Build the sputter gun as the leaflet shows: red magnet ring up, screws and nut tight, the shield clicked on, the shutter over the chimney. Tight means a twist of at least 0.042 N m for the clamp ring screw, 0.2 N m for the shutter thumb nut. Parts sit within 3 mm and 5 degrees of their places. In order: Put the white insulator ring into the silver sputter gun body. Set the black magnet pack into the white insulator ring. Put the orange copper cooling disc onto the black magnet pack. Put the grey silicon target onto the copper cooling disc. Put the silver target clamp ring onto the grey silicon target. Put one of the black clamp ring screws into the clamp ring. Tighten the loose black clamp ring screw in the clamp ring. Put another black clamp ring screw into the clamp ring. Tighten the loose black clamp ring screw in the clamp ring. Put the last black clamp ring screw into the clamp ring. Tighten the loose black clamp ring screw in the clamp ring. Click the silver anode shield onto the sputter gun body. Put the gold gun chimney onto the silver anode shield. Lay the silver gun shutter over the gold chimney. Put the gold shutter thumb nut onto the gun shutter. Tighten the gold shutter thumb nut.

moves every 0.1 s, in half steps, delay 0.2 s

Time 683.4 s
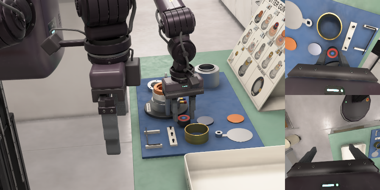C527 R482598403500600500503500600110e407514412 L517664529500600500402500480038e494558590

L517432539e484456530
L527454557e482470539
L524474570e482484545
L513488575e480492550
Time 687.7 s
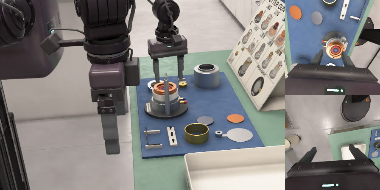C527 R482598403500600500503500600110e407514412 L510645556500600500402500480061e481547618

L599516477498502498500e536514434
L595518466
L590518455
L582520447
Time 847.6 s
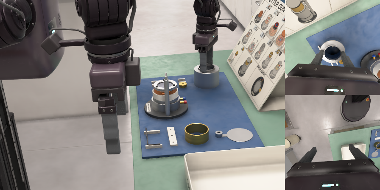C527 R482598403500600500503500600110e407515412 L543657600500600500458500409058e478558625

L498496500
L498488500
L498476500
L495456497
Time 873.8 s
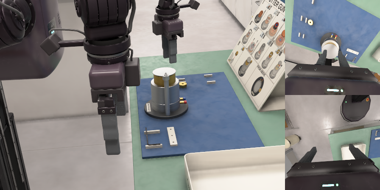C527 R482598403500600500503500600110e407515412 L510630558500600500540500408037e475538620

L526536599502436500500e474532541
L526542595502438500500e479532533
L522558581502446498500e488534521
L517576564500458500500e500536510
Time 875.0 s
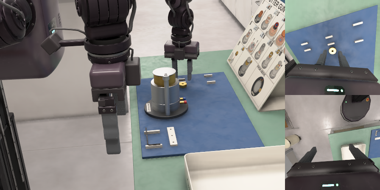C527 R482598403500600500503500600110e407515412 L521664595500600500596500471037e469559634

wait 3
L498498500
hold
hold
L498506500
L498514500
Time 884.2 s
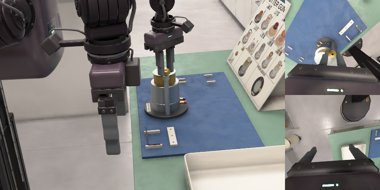C527 R482598403500600500503500600110e407514412 L506634542500600500418500443025e479525601

L498500502500612500500e504506499
L498500502500612500500
L498500502500612500500e503502497
L497500503500612500500
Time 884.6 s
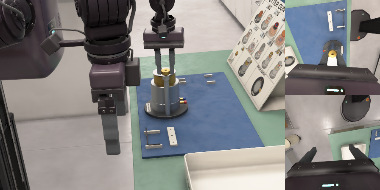C527 R482598403500600500503500600110e407515412 L506634542500600500403500525025e479525602

L498500502500612500500
L498500502500604500500
L498500502500564500500
hold
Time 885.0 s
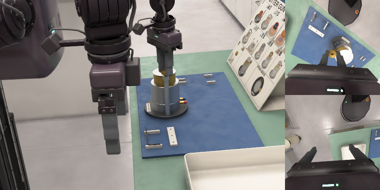C527 R482598403500600500503500600110e407514412 L506634542500600500456500590025e478524600

hold
hold
L498500502500500500510
L498500502500500500509
hold
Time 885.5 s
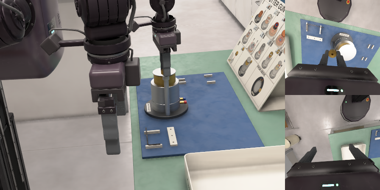C527 R482598403500600500503500600110e407514412 L506634542500600500483500599025e477522599

hold
hold
hold
L497498503500474500500
L497498503500426500500
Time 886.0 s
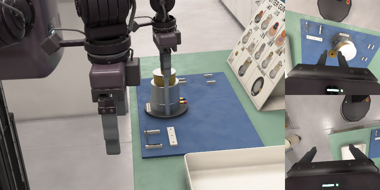C527 R482598403500600500503500600110e407514412 L506634542500600500483500599034e477522599

L497498503500396500500
L498498502500386500500
L498498502500384500500
L498500502500386500500e510520508
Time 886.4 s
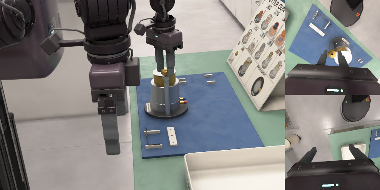C527 R482598403500600500503500600110e407514412 L506634542500600500439500579034e479525602

L498500502500384500500
L496498501500384500500
L498498500500384500500
L498500502500386500500e507520505
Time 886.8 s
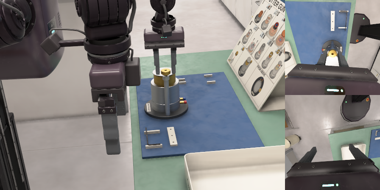C527 R482598403500600500503500600110e407514412 L506634542500600500400500491034e481531605

L497500503500386500500
L497498503500384500500
L498500502500384500500
L498500502500386500500e508518500
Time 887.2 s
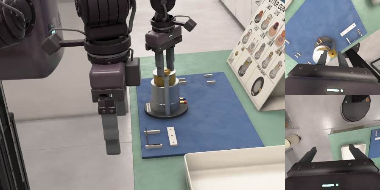C527 R482598403500600500503500600110e407515412 L506634542500600500445500417034e482536607

L498500502500386500500e504508499
L498498500500384500500e501496494
L497498503500384500500
L497498503500386500500e502504500
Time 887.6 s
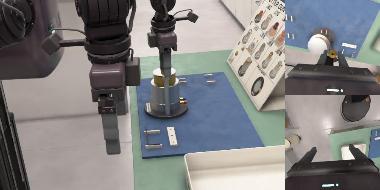C527 R482598403500600500503500600110e407514412 L506634542500600500530500405034e483539609

L498500502500386500500e501494494
L498500502500386500500
L498500502500384500500e503504495
L498500502500384500500e501494494
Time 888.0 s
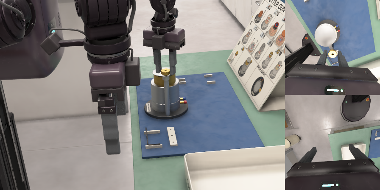C527 R482598403500600500503500600110e407514412 L506634542500600500593500463034e483539609

L498498500500386500500
L496500501500384500500e502502498
L497500503500410500500e499492494
L498498502500460500500
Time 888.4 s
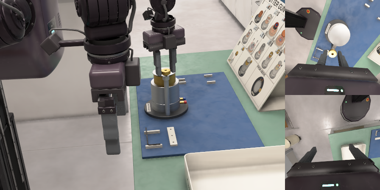C527 R482598403500600500503500600110e407514412 L506634542500600500587500550034e484540609

hold
hold
hold
L498500502500500500466
hold
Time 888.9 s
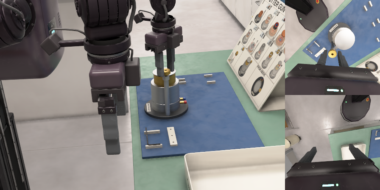C527 R482598403500600500503500600110e407514412 L506634542500600500569500573034e484539608

L497498503
hold
hold
hold
L498498502498526500500
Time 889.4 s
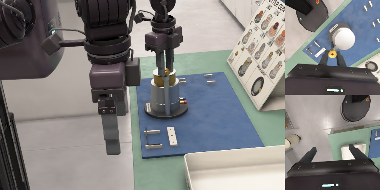C527 R482598403500600500503500600110e407514412 L506634542500600500569500573026e484539608

L498498502498574500500e496484493
L498498502500604500500
L498498502500614500500e493476489
L498498502500614500500
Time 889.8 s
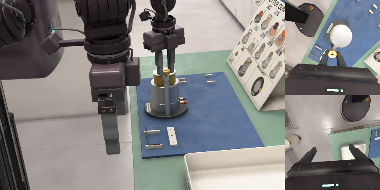C527 R482598403500600500503500600110e407514412 L506634542500600500591500543026e483537608

L498498502500614500500
L498498502500616500500e495478485
L497498503500616500500
L497498503500616500500e492476483
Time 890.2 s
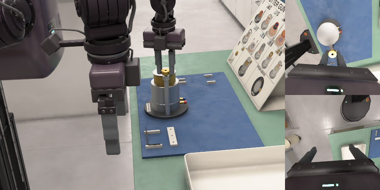C527 R482598403500600500503500600110e407515412 L506634542500600500590500457026e482533606

L497498503500614500500
L497498503500614500500e490476484
L497498503500616500500e496488491
L497498503500616500500
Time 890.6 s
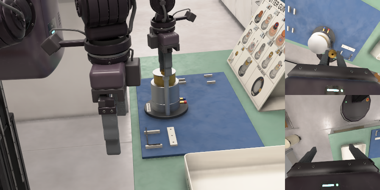C527 R482598403500600500503500600110e407514412 L506634542500600500524500403026e480528603

L497498503500614500500e502502502
L497498503500614500500
L497498503500616500500e502500498
L497498503500614500500e504504499
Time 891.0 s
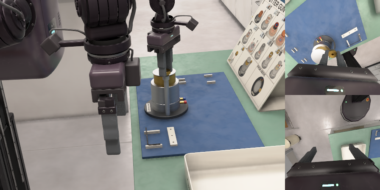C527 R482598402500600500503500600110e407514412 L506634542500600500439500421026e479526602

L497498503500614500500e502504500
L497498503500616500500e502504498
L498498502500616500500
L498498502500614500500e503500497
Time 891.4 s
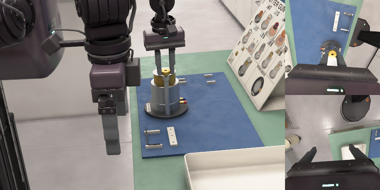C527 R482598403500600500503500600110e407514412 L506634542500600500400500497026e479526602

L498498502500614500500
L498498502500616500500
L498498502500616500500
L498498502500588500500
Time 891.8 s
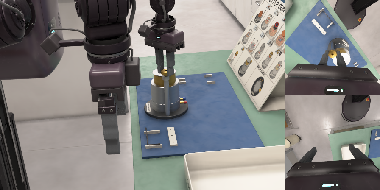C527 R482598403500600500503500600110e407514412 L506634542500600500435500576026e479525601

L498498502500542498500
hold
L498498502500500500500
hold
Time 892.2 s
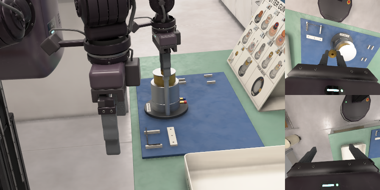C527 R482598402500600500503500600110e407514412 L506634542500600500481500598026e477522599

hold
L498498502500500500510
L498498502500500500508
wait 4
L497500503500474500500
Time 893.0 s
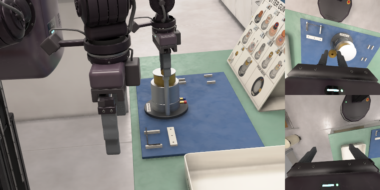C527 R482598403500600500503500600110e407514412 L506634542500600500481500598034e477522599

L497498503500426500500
L498498502500394500500
L498500502500386500500e511522512
L498500502500386500500
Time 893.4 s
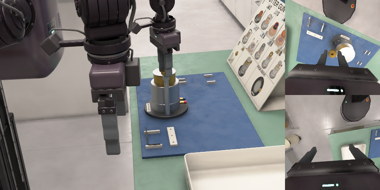C527 R482598402500600500503500600110e407514412 L506634542500600500456500590034e478523600

L496498501500386500500
L497498503500384500500
L498500502500384500500e508522510
L498500502500386500500
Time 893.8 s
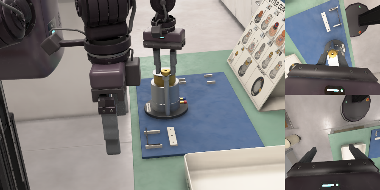C527 R482598403500600500503500600110e407514412 L506634542500600500403500523034e480529603

L498498502500386500500
L498498502500384500500
L497500503500384500500e507518505
L496500501500386500500
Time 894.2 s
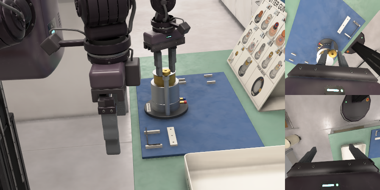C527 R482598403500600500503500600110e407515412 L506634542500600500421500439034e482534607

L498498500500386500500
L498500502500384500500
L498500502500386500500e504508499
L498500502500386500500e500490492
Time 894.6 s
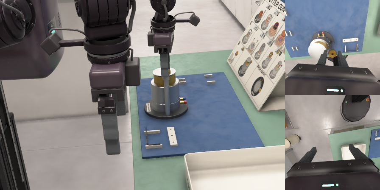C527 R482598403500600500503500600110e407514412 L506634542500600499498499400034e483539609

L497498503500386500500
L496498501500384500500e502504498
L497500503500384502500e501496494
L498498502500386500500
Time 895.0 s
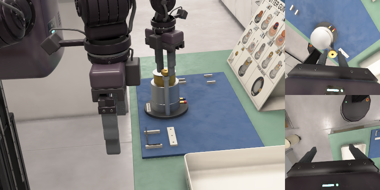C527 R482598403500600500503500600110e407514412 L506634542500600499577499436034e484540609

L498500502500386500500e502500498
L498500502500384500500e501494494
L498498502500386500500
L497500503500412500500
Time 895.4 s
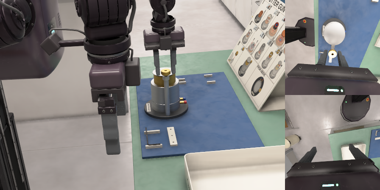C527 R482598403500600500503500600110e407514412 L506634542500600500600500508034e484540609

L497500503500458500500
L498500502
hold
hold
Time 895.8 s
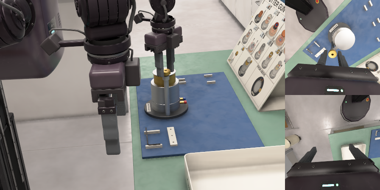C527 R482598403500600500503500600110e407514412 L506634542500600500568500573034e484542609

L498498502498500500466
Le499494496
hold
hold
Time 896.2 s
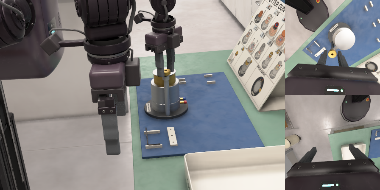C527 R482598402500600500503500600110e407514412 L506634542500600499568500574034e484542610

L496500501
hold
hold
hold
L498500502500528500500
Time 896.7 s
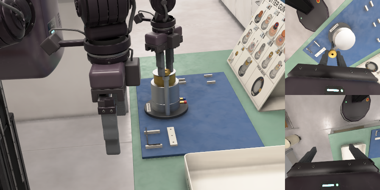C527 R482598403500600500503500600110e407514412 L506634542500600499568501573026e484542609

L498500502500574500500e498484490
L498500502500604500500
L498500502500614498500
L498500502500616498500e495480489
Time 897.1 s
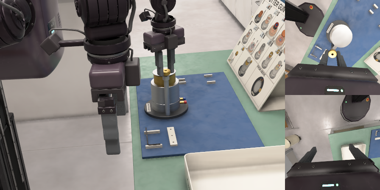C527 R482598403500600500503500600110e407514412 L506634542500600499590501543026e484540609

L498500502500614498500
L497500503500614498500
L497500503500614498500e493476487
L497500503500614498500
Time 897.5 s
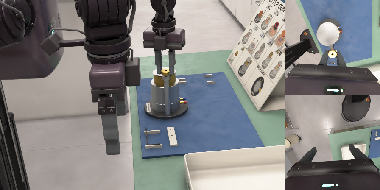C527 R482598403500600500503500600110e407514412 L506634542500600500590500457026e482536607

L497500503500616498500
L497500503500616498500e492478483
L497500503500616500500
L497500503500614500500
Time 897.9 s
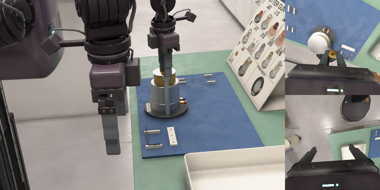C527 R482598402500600500503500600110e407514412 L506634542500600500524500403026e481531605

L497500503500614500500
L497500503500616500500e499492496
L497500503500616500500e502500498
L497500503500614500500e504504499
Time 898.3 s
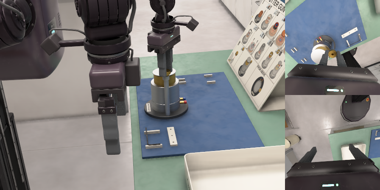C527 R482598403500600500503500600110e407515412 L506634542500600500449500414026e479526602

L497500503500614500500
L497500503498614500500e502502500
L497500503498614500500
L497500503500616500500e504506499
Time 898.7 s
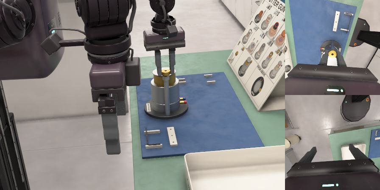C527 R482598403500600500503500600110e407514412 L506634542500600500400500497026e479525601

L498500502500616500500
L498500502500614500500
L498500502500614500500
L498500502500588500500
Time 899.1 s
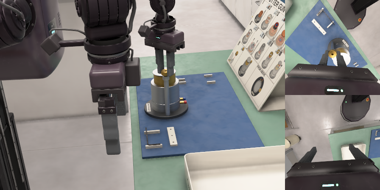C527 R482598403500600500503500600110e407515412 L506634542500600500435500576026e479525601

L498498502500542500500
hold
hold
hold
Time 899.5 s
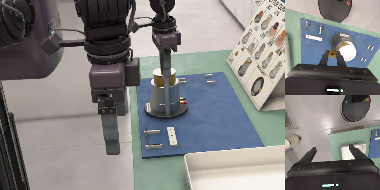C527 R482598402500600500503500600110e407515412 L506634542500600500480500598026e477522599

L498498502500500500510
L498498502500500500508
hold
hold
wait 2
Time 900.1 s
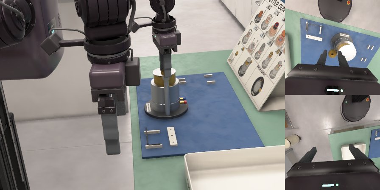C527 R482598403500600500503500600110e407515412 L506634542500600500481500598036e477522598

L497500503500474498500
L497498503500426500500
L498498502500394500500
L498500502500386500500e511522512
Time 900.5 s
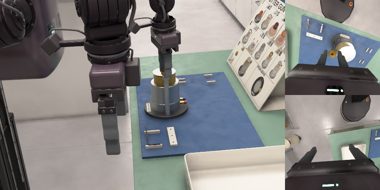C527 R482598402500600500503500600110e407515412 L506634542500600500465500594034e477522599

L498500502500384500500
L498498500500386500500
L498498500500386500500
L498500502500386500500e509520512
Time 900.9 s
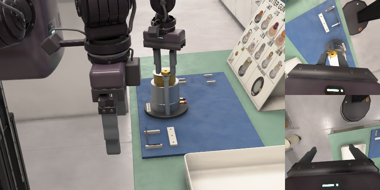C527 R482598403500600500503500600110e407515412 L506634542500600500405500532034e480527603

L497500503500384500500
L497500503500384500500
L498500502500386500500
L498498502500386500500e507518505
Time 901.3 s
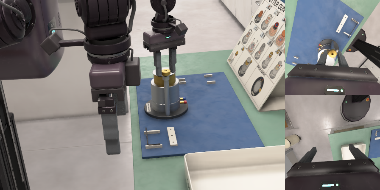C527 R482598403500600500503500600110e407514412 L506634542500600500415499447034e482533606

L498498500500384500500
L496500501500384500500
L497500503500386500500e507520503
L498498502500386500500e503506495
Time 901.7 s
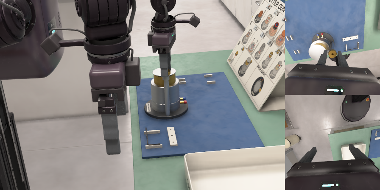C527 R482598403500600500503500600110e407514412 L506634542500600499488499401034e483538608

L498498502500384500500e501496494
L497500503500384500500
L497500503500386500500e502502498
L498500502500386502500e501494494
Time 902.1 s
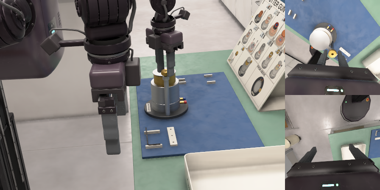C527 R482598403500600500503500600110e407514412 L506634542500600500570499429034e484539609

L498498502500386502500
L498500502500384500500e502500498
L498500502500384500500e499494496
L496498501500386500500
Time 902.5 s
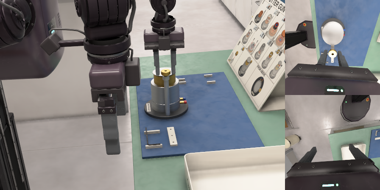C527 R482598403500600500503500600110e407514412 L506634542500600500600500509034e484541609

L496500501500412500500
L498500502500458500500
hold
hold
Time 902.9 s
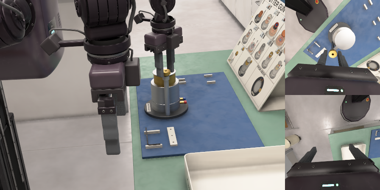C527 R482598403500600500503500600110e407515412 L506634542500600500571500571034e484542609

hold
L498498502500500500466
Le500494498
hold
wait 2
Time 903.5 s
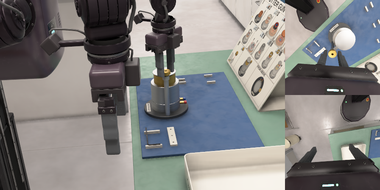C527 R482598403500600500503500600110e407514412 L506634542500600500567500574034e484542609

hold
L497500503500528500500
L497500503500574500500
L497500503500604500500e496480491
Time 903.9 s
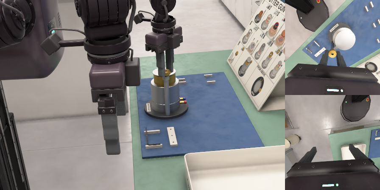C527 R482598403500600500503500600110e407514412 L506634542500600500569500572025e484541609

L497500503500614500500
L497500503500616500500
L497500503500616500500e495478489
L497500503500616500500
